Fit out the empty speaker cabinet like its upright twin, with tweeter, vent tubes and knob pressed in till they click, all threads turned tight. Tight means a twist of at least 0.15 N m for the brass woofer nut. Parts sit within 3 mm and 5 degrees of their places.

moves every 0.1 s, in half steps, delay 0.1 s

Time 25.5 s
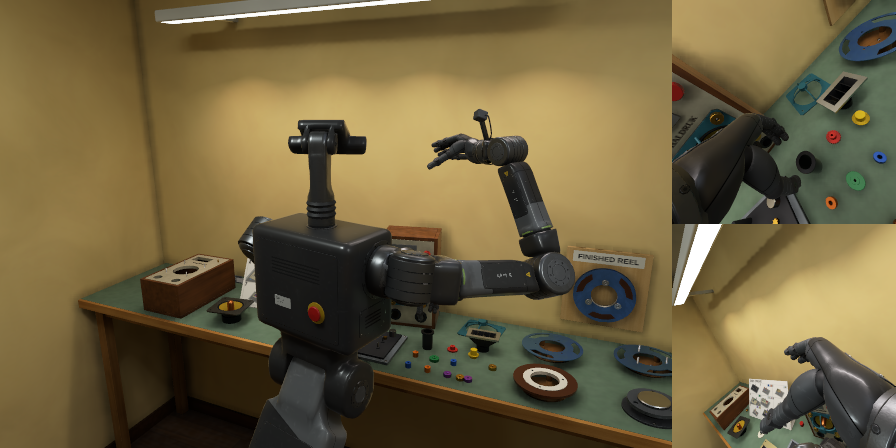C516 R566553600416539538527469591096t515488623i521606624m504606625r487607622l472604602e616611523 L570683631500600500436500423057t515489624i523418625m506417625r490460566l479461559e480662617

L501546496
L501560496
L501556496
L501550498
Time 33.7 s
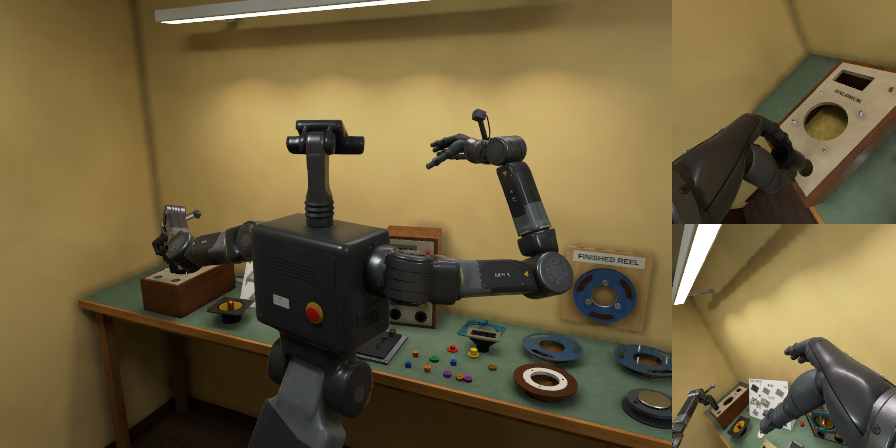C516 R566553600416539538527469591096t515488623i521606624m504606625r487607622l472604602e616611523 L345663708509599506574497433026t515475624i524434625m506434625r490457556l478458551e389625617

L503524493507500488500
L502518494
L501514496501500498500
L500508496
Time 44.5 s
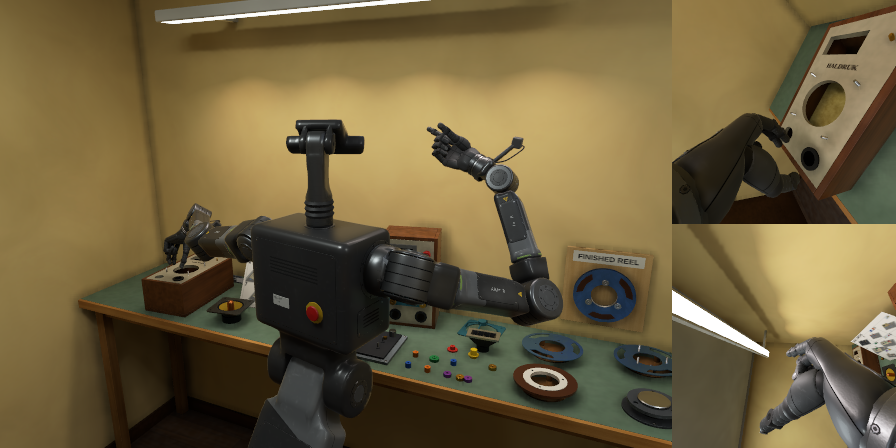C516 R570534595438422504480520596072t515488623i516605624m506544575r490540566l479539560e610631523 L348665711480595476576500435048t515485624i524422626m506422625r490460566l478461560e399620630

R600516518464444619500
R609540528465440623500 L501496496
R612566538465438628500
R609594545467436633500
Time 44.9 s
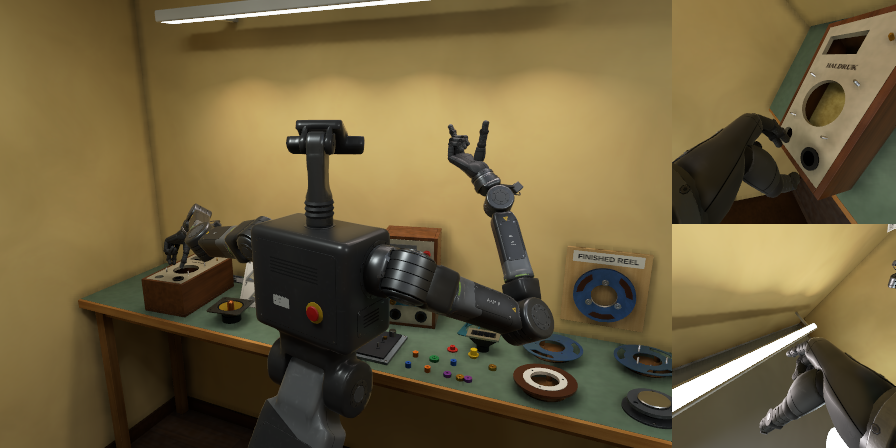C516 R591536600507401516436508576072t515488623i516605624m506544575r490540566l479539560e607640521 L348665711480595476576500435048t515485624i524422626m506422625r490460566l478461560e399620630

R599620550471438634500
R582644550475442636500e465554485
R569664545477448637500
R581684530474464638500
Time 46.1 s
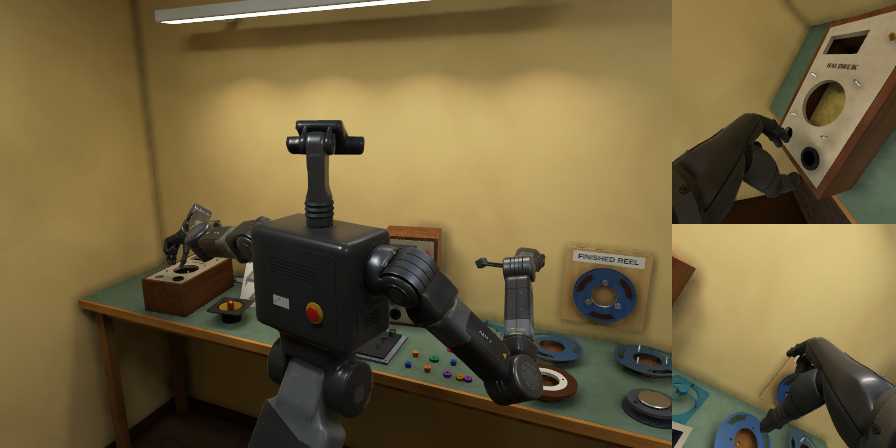C516 R635646604524581553542442570072t515488623i516606624m506544575r490540566l479539560e594661497 L348665710480595476576500435048t515485624i524422626m506422625r490460566l478461560e399620630

R499578427474504552500
R493560433479502545500
R492546441483500541500
R491536450485500535500
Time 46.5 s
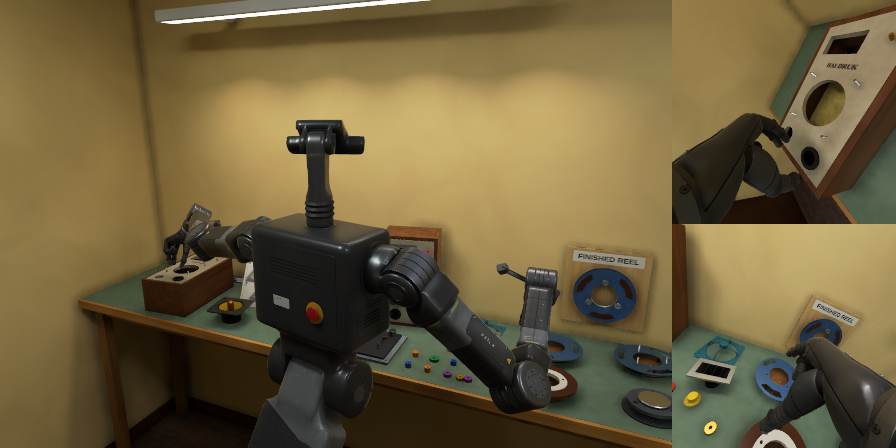C516 R634664588491593537560476576072t515488623i516606624m506544575r490540566l479539560e595660488 L348665710480595476576500435048t515485624i524422626m506422625r490460566l478461560e399620630

R490526458488500527500
R491518467490500520500
R495510474494500515500
R499504487497500509500
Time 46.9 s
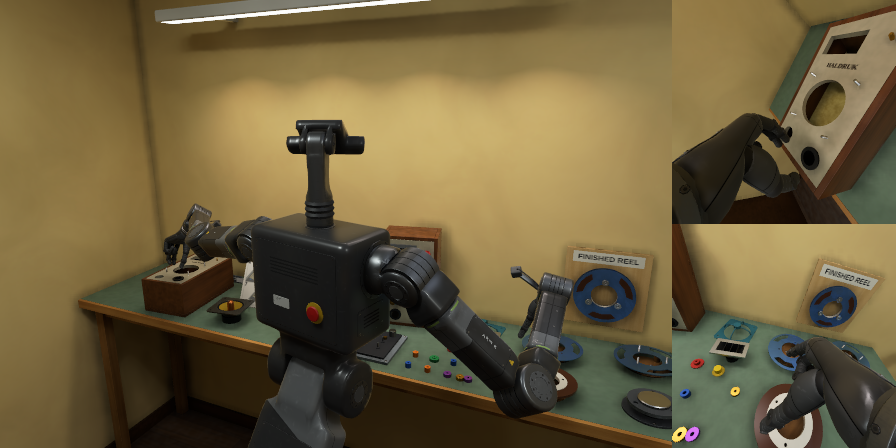C516 R631670578470591528563497577072t515488623i516606624m506544575r490540566l479539560e595658483 L348665710480595476576500435048t515485624i524422626m506422625r490460566l478461560e399620630

R500502494
hold
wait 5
R504498500
hold
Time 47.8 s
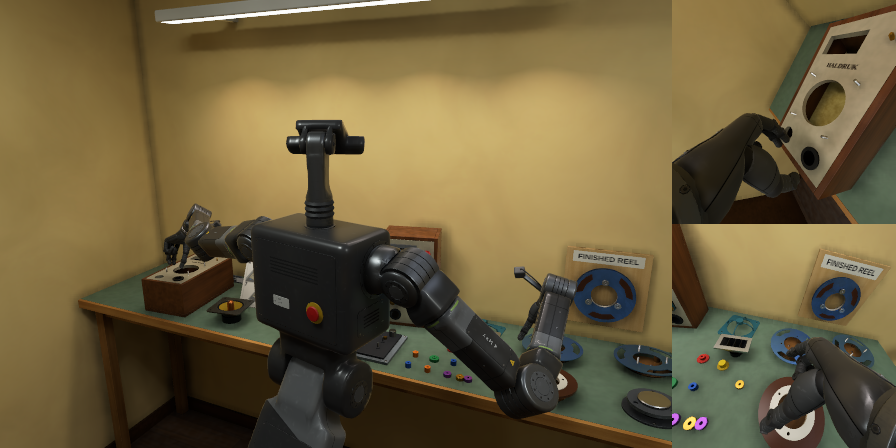C516 R631671577468591527563500577072t515488623i516606624m506544575r490540566l479539560e595658483 L348665710480595476576500435048t515485624i524422626m506422625r490460566l478461560e399620630

R503500499
hold
R502500501t500502501i500498501
R500504517501504503500t500507502i500494502m500500499r500500499l500500499
R499512538503506503500t500501500i500499500m500500499r501500500
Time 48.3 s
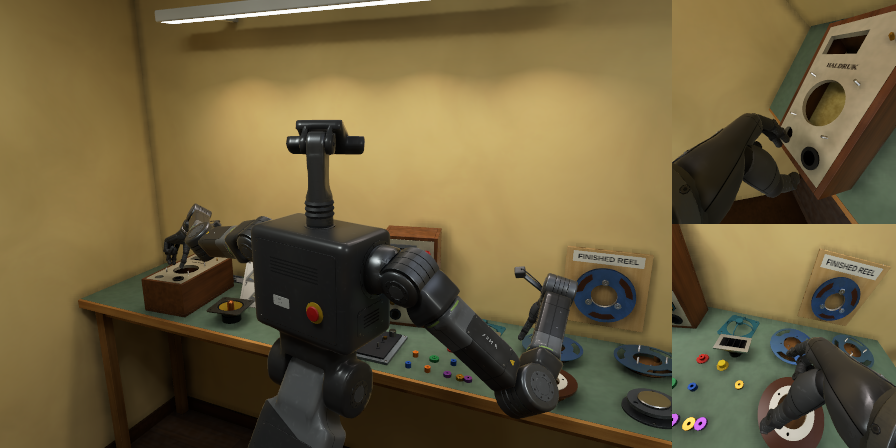C516 R631671577468591527563500577071t515488623i516605624m506544575r490540566l479539560e595658483 L348665710480595476576500435048t515485624i524422626m506422625r490460566l478461560e399620630

R500516551505508504500t500504501i500497501r501500500
R501516556505510504500t500513503i500488503m500500499r500500499l500500499
R499514555505510504500t500502501i499500500m500500501r499500500l500500501
R499516555505510504500t500502500i499499500m500500501l500500501
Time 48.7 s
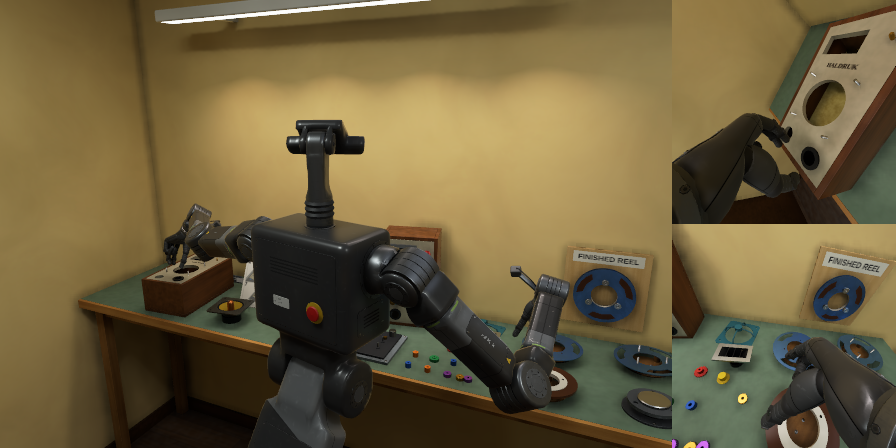C516 R630673587467589531568500574061t515495625i516598626m506544574r491540566l479539559e594660491 L348665710480595476576500435048t515485624i524422626m506422625r490460566l478461560e399620630

R499516553506510502500t500514502i500486502m500500499r500500499l500500499
R499516555506510502500t500499499i500500499m501500500r500500501l501500500
R499516553505510504500t500499498i500502498m500500501
R499516553505510504500t500495497i500506497m500500501r500500501l500500501
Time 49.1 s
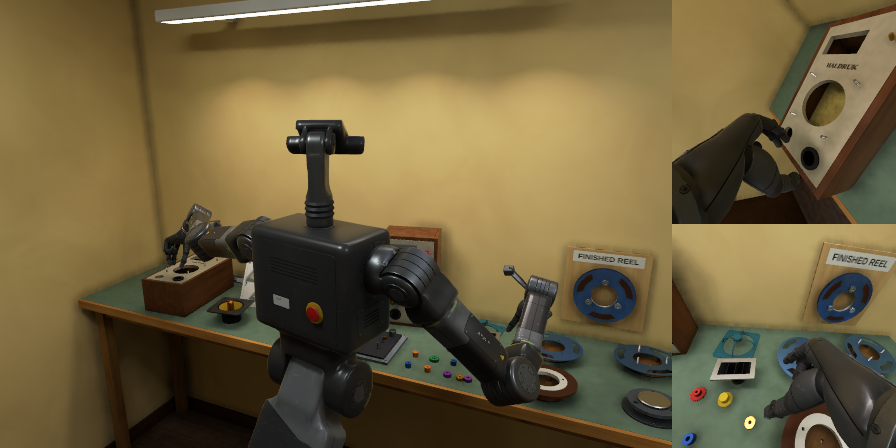C516 R630677599467587537573499568047t515505627i515589628m506544573r490540565l479539559e592663500 L348665710480595476576500435048t515485624i524422626m506422625r490460566l478461560e399620630

R499516553505510504500i500499498
R499514555506510502500t500504500
R497514554506510502500t500506500i500499499
R497514552505510504500t500506500i500497499
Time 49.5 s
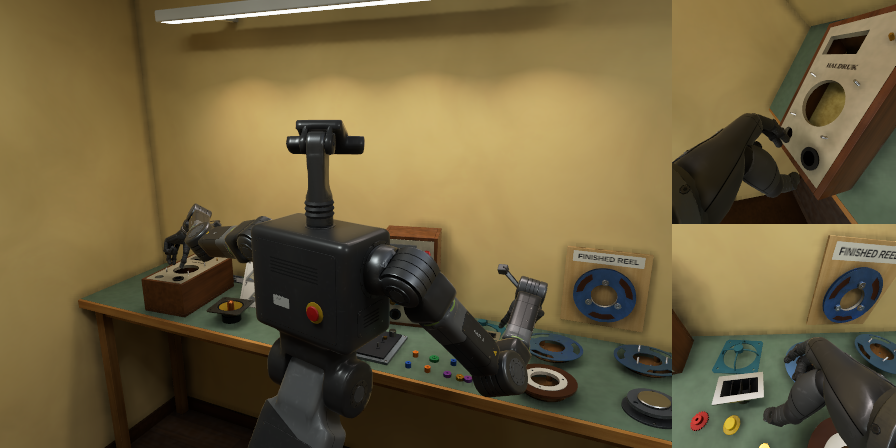C516 R629680611467585542578499563052t515500624i515590626m506544574r490540566l478539560e590664510 L348665710480595476576500435048t515485624i524422626m506422625r490460566l478461560e399620630

R499516553505510504500t500505500i500496500
R499516555506510502500t500505500i500495500
R497516552505510504500t500505500i500495500
R499514553507510505500t500510500i500489500m500500499r500500499l501500499
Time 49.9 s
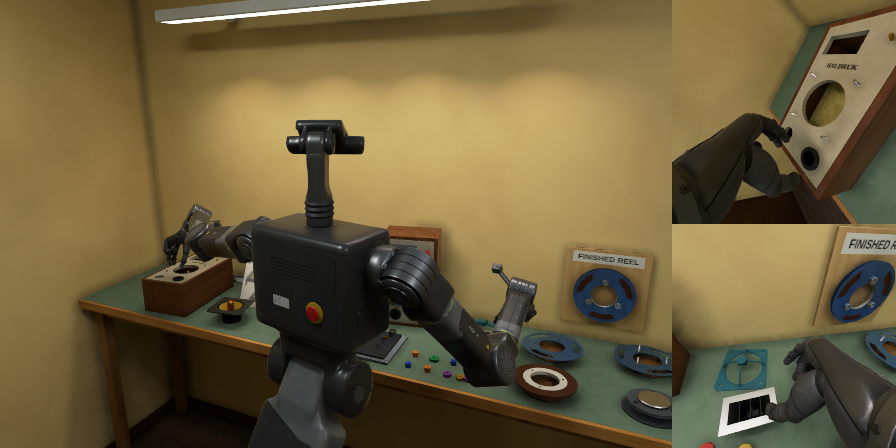C516 R629684623468582547582499558043t515507624i515587625m506544574r490540566l478539560e587664520 L348665711480595476576500435048t515485624i524422626m506422625r490460566l478461560e399620630

R499514553505510504500t500501500i500498500m500500499r500500499
R497514554506510502500t500503500i500496500m500500501r500501500e490488543
R497516554506510502500t500503500i500498500m500500501r500500501e501480537
R499516553505510504500t500503500i500495500l500500501e503476537
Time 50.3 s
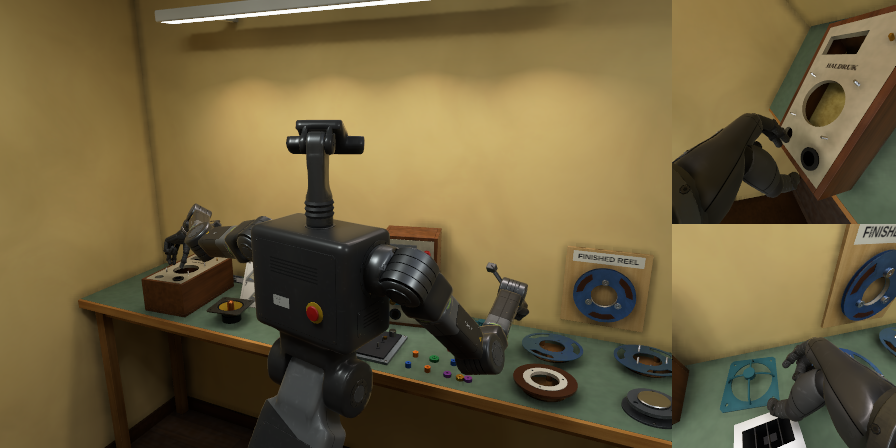C516 R628688637469579553586499551034t515513624i515580625m506544574r490540566l479539559e584661531 L348665711480595476576500435048t515485624i524422626m506422625r490460566l478461560e399620630

R499512549505508504500t500504500e497478542
R498510540506508502500t500505500i500494500m500500499r500500499l500501500
R498506523t501517497i502484497m500500497r500500497l500500498
R500500506t500501500i500499500m500500499r500500499l500500499
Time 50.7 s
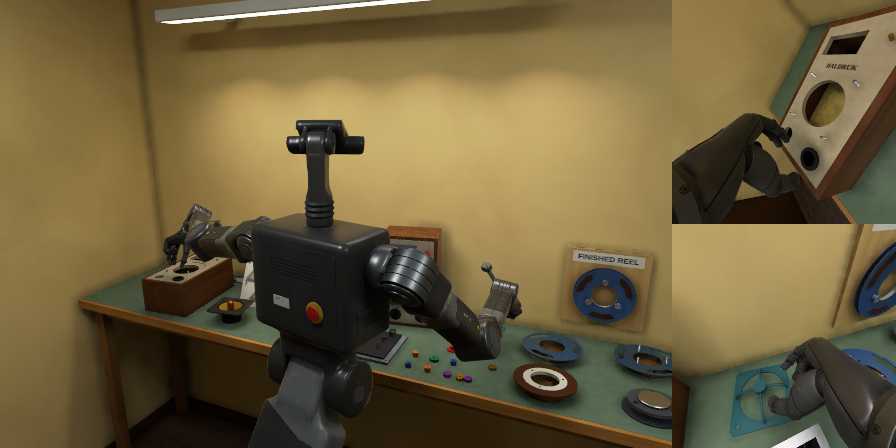C516 R628690646470577557589500546028t515517624i515575625m506544575r490540566l479539560e584658537 L348665711480595476576500435048t515485624i524422626m506422625r490460566l478461560e399620630

Ri500505500m500500501r500500501l500500501
R501498496i499509501l500500501
hold
Rt500499500
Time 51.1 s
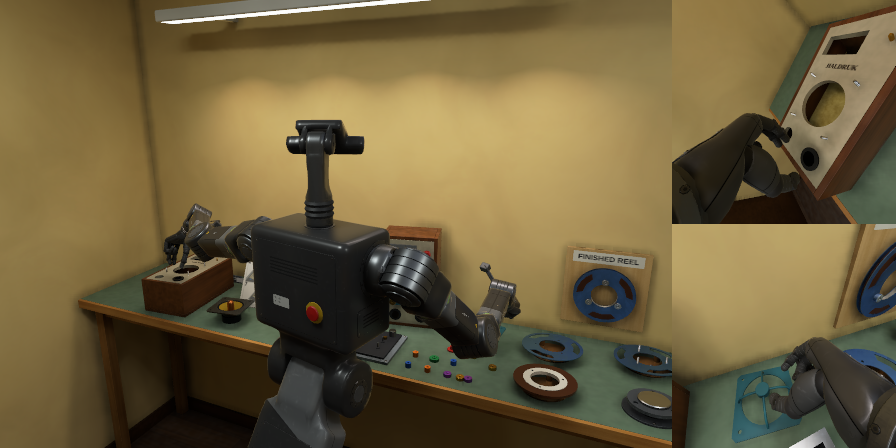C516 R627691647471577557589500546026t515518624i515575625m506544574r490540566l479539559e583657538 L348665711480595476576500435048t515485624i524422626m506422625r490460566l478461560e399620630

hold
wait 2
R493516508
R486532520
R481540529499500502500
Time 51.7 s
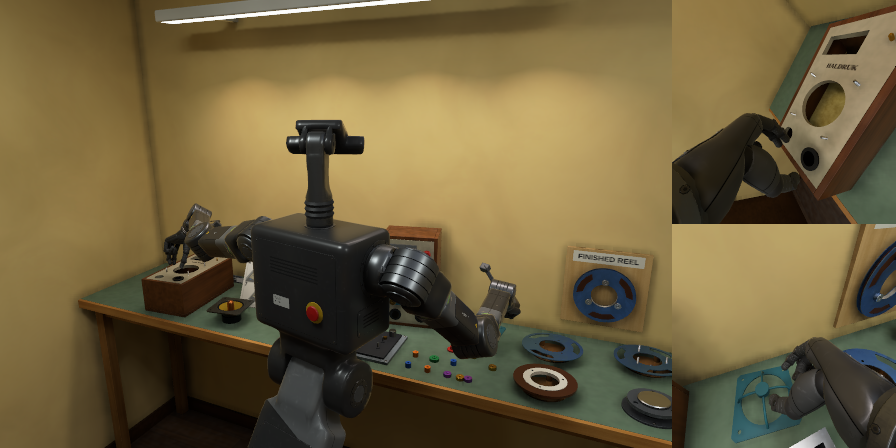C516 R627692648471577557589500545026t515518624i515575625m506544574r490540566l479539559e583657539 L348665711480595476576500435048t515485624i524422626m506422625r490460566l478461560e399620630

R483536528
R485534524500502500500
R489526517
R493520514
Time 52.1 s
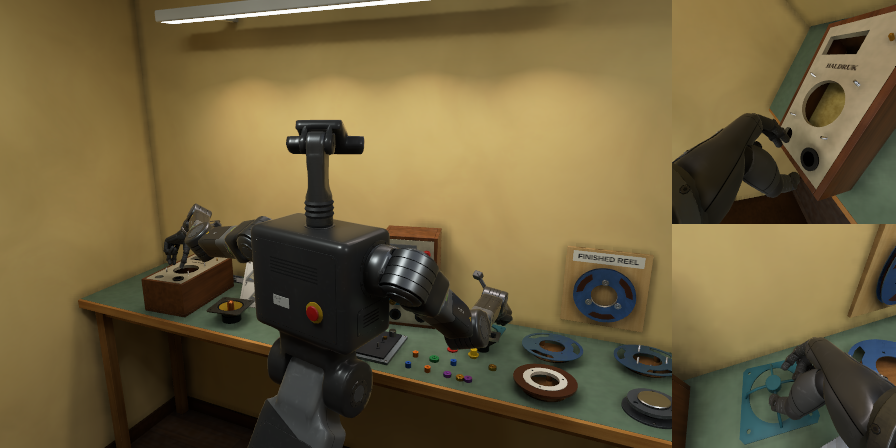C516 R623700654471577557589501545026t515518624i515575625m506544574r490540566l479539559e580654546 L348665711480595476576500435048t515485624i524422626m506422625r490460566l478461560e399620630

R497514509
hold
R498500499
hold
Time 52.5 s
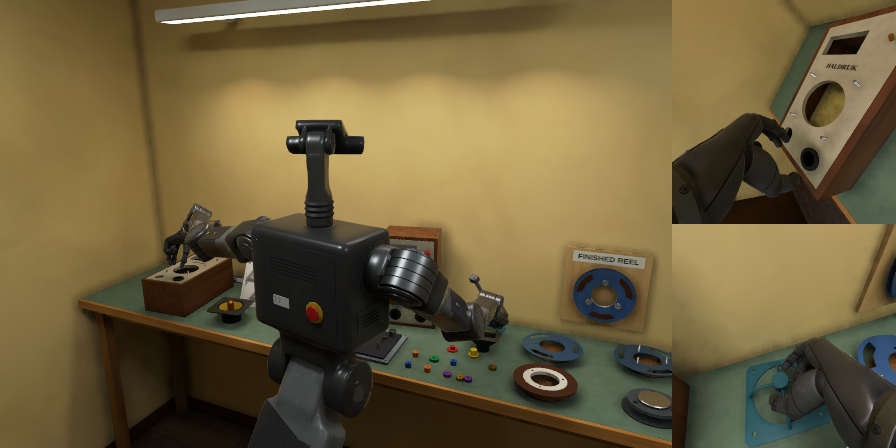C516 R622704657471577557589500545026t515518624i515575625m506544574r490540566l479539559e578652549 L348665711480595476576500435048t515485624i524422626m506422625r490460566l478461560e399620630

Rt500503500i500498500
R501498496t500508500i500493500
Rt500512500i500489500
Rt500511500i500489500
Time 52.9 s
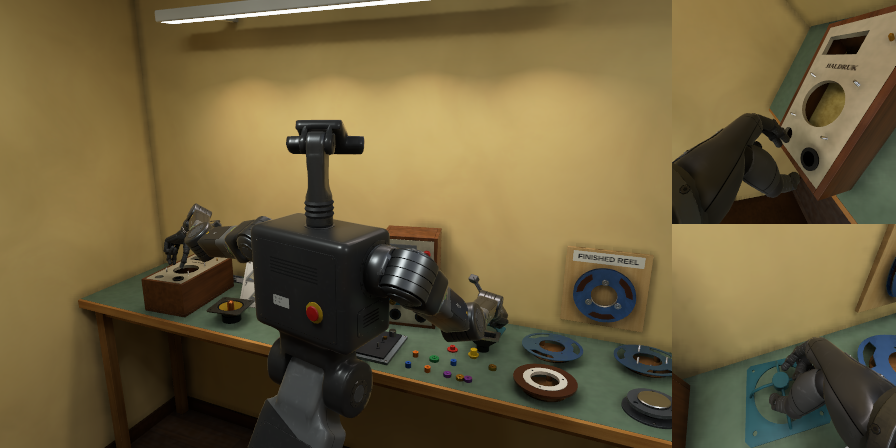C516 R622704657471577557589500545022t515521624i515573625m506544574r490540566l479539559e578652549 L348665711480595476576500435048t515485624i524422626m506422625r490460566l478461560e399620630

Ri500492500
Rt500502499i500498499m500500499r500500499
Rt501506498i501494498m500500497r500500497l500500498
Rt501509497i501491497l501500497
Rm500500497r500500497
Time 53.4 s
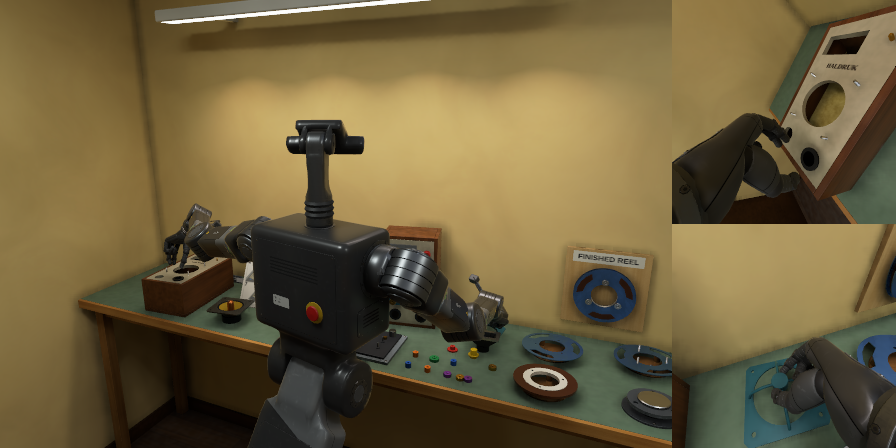C516 R622704656471577557589500545013t515527624i515567625m506544573r490540565l478539559e578652549 L348665711480595476576500435048t515485624i524422626m506422625r490460566l478461560e399620630

Rt501511497i501489497m500500497r500500497l501501497
Rm500500497r500500497
R501498498m500500497r500500497l500500498
Rm500500497r500500497l500500498
hold
Rm500500497r500501497l500501498 Lt500503501i499495501m500504498
Lt500511501i497486501m499520488
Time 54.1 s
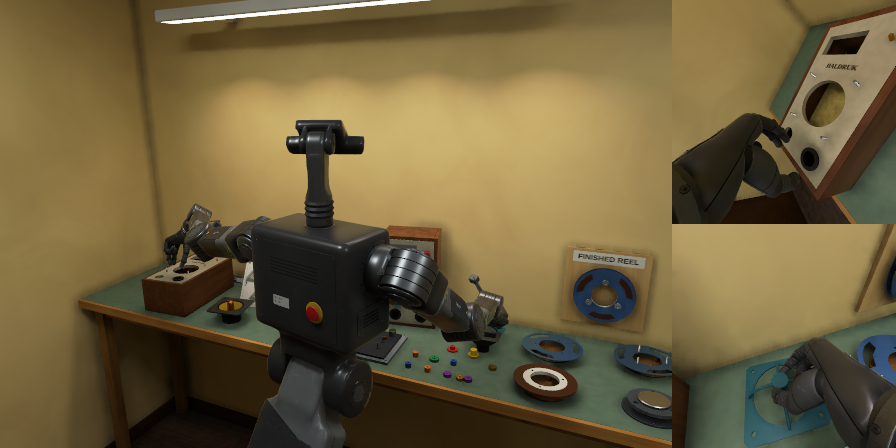C516 R622704656471577557589500545012t515528624i515566625m507544567r490540559l479540553e578652549 L348665711480595476576500435048t515485624i524422626m506422625r490460566l478461560e399620630

Rm500500497l500501498 Lt500521501i494478500m499533468
Lt500523498i494478497m500528458
Rm500501498r499501499l500501499 Lt501517498i495486497m501515466
Li497495498m501501482
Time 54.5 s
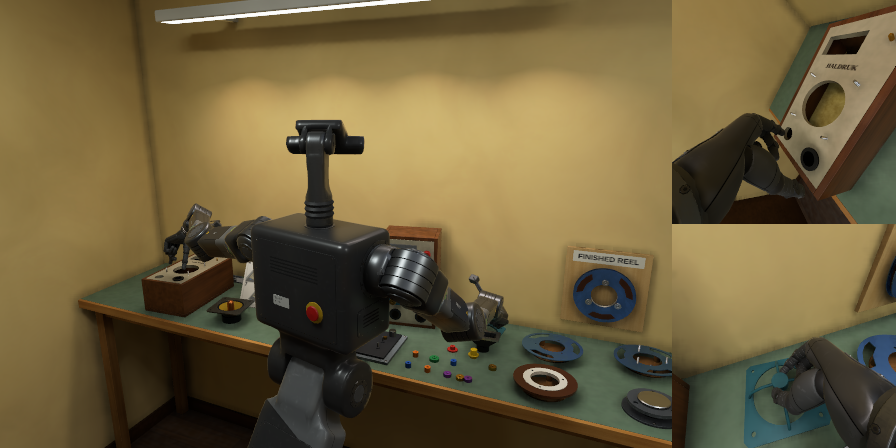C516 R622704656471577557589500545012t515528624i515566625m507544563r491541557l478541551e578652549 L348665711480595476576500435066t515507624i517398625m506455588r490460566l478461560e399620630

Lt500503499m500501492
Rr500502499 Lm500500496
Lm500501497
hold
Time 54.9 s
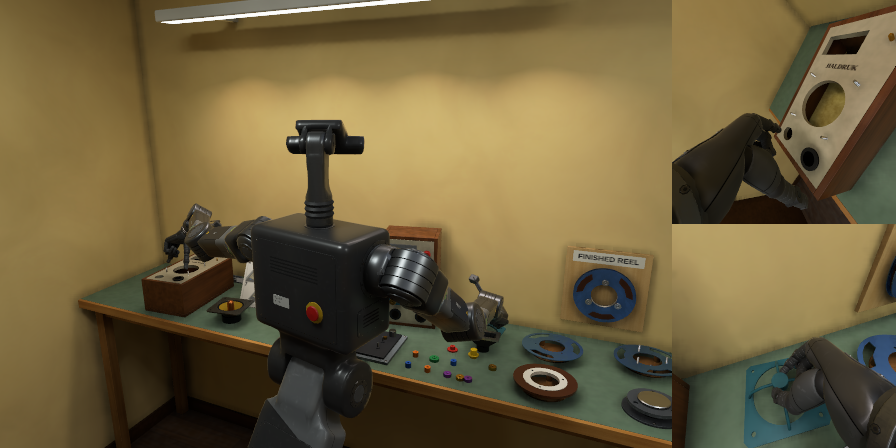C516 R622704656471577557589500545012t515528624i515566625m507545563r490542556l478542551e578652549 L348665711480595476576500435071t515512623i515395624m506456576r490460566l478461560e399620630

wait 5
R501496498 L504498495t500497501i500504501
R501484498 L515500489500502500500t500495501i500505501
R501472498 L527502480501504498500i500504501
R501464498 L531500473501506496500e470524465
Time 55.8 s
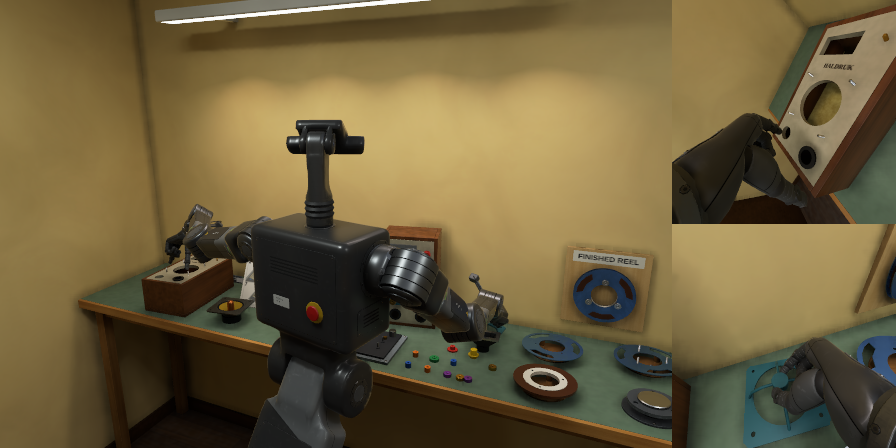C516 R622702657471577557589500545012t515528624i515566625m507545563r490543556l478542551e578652549 L350666710479595476575500434066t515508624i515399625m506457574r490460566l478461560e398620629

R501456496 L539502470500506496500e481536465
R501436498500498500500 L558508458500508494500e481554454
R501420498 L575508449501510492500t500499500i500501500
R501404498500496500500 L584508442501512492500
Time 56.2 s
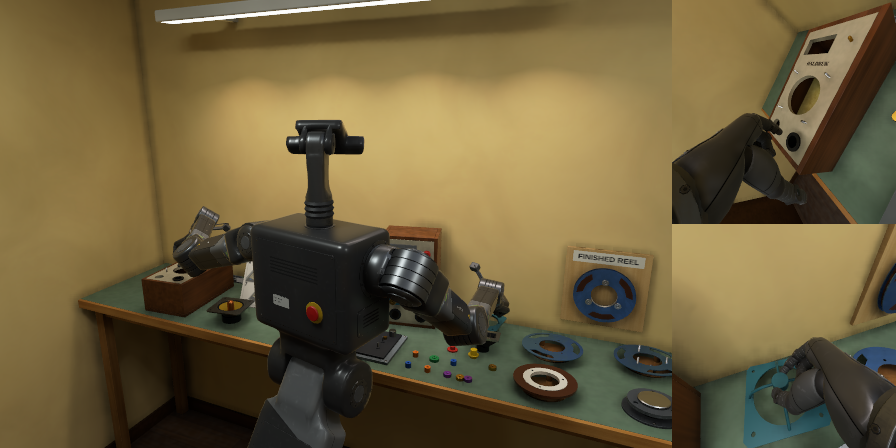C516 R622692657471577557589500545012t515528624i515566625m507545563r490543556l478542551e579653547 L361667703482596478571497430064t515507624i515399625m506457574r490460566l478461560e393628620

R501392498t500511497i502489497 L591510438502514490500
R501388498502496501500 L596512438502514490500
R500392496502496501500 L597512440502514490500
R500390489500496500500e536466496 L600512443502514490500e506542460
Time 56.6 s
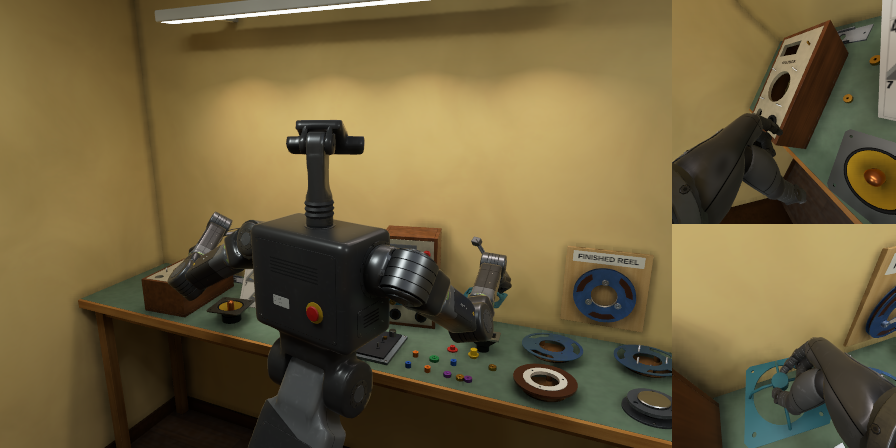C516 R622670656469577557588500547012t514528624i515566625m507545563r490543556l478542551e583651547 L380670691485597481564495423062t515506624i515400625m506457574r490460566l478461560e391642607

R499392480500496500500e554458482 L601510446500514489500t500499500i500501500e507534464
R495400462500496500500e556466470 L602508449500514489500e510532472
R491412443499496502500e543484465 L606508450500516487500e515532478
R487424425499496502500 L608508451502516488500e517530483
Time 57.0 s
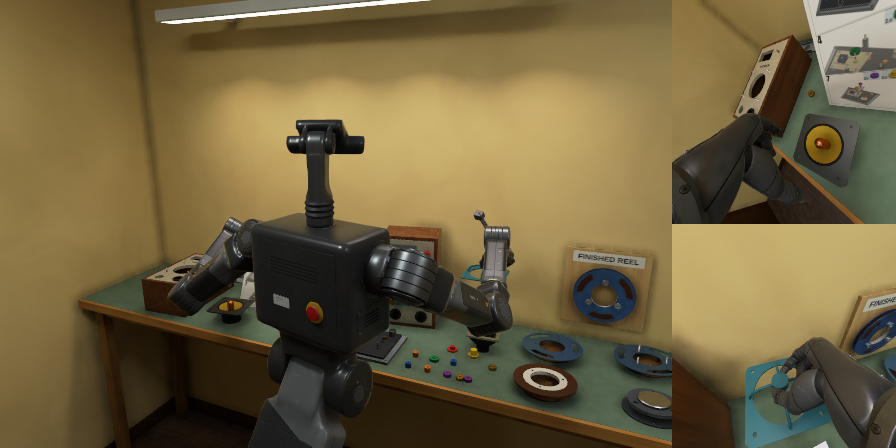C516 R621646649468577555587500550012t514528624i515566625m507545563r490543556l478542551e594643541 L404672679491598484554492416061t515505624i515402625m506457574r490460566l478461560e394652598

R485440413500496500500 L605506454502514490500
R483458402500494500500 L607504454502514490500
R483474396 L608502457500516489500t500499500i500501500
R485486392501496503500 L609502460500516489500
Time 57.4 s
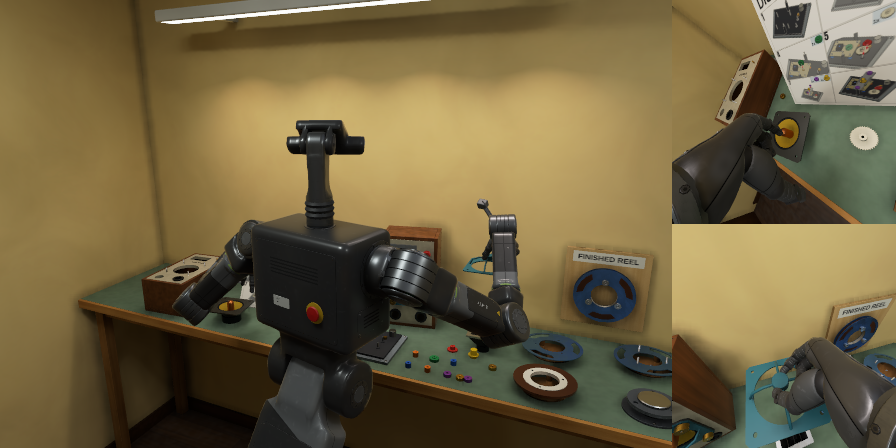C516 R618637632467577555586500552012t514528624i515566625m507545563r490543556l478542551e598646532 L423673670495599487545490411061t515505624i515402625m506457574r490460566l479461560e397656596

R485494392501496503500 L607502459502514490500
R483498391499494502500 L606502461502514490500e527518512
R484500389 L608502461502514490500e532516518
R484500389500496500500 L608500461502514490500e538518523
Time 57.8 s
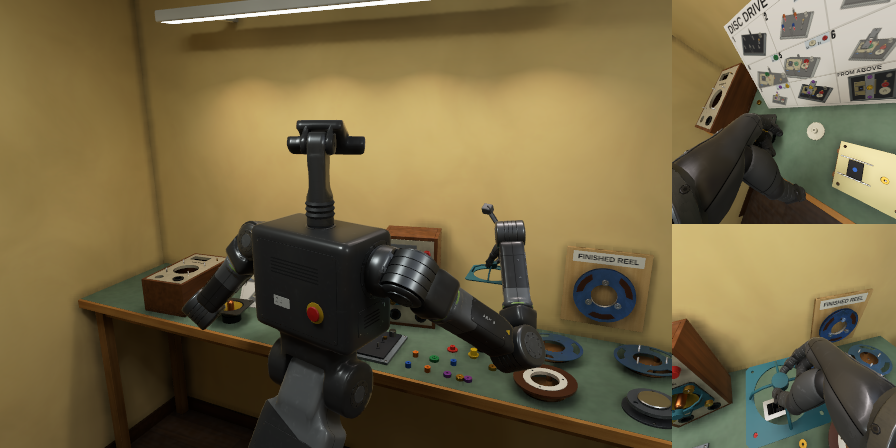C516 R614635610465577554584500554012t514528624i515566625m507545563r490543556l478542551e601652515 L446674662501599488535489407059t515504624i515403625m506457574r490460566l478461560e402661598

R485502392500496500500 L608500461502514488500t500499500i500501500e545522523
R484500394499496502500 L605498465502516488500
R484500394499496502500 L607500465500516489500
R485500398500496500500 L606500467502514490500e562518529
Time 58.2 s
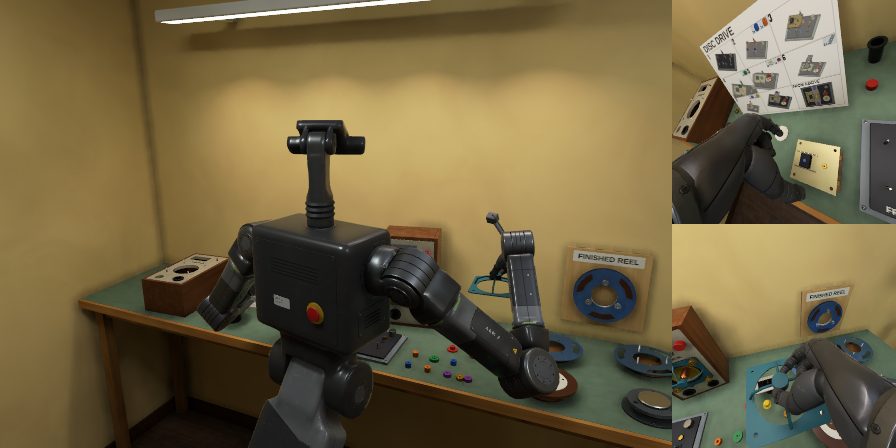C516 R610636587464577553583500556012t514528624i515566625m507545563r490543556l478542551e600655495 L469674655507599490524488404058t515503624i516404625m506457574r490460566l479461560e412665603

R486500405500496500500 L609500466502514490500e558510534
R489500426499496502500 L608500468502514490500e557504536
R492498446t502510498 L607500470502514490500t500499500i500501500e564506528
R497500473500498500500 L607502472502514490500e573514517
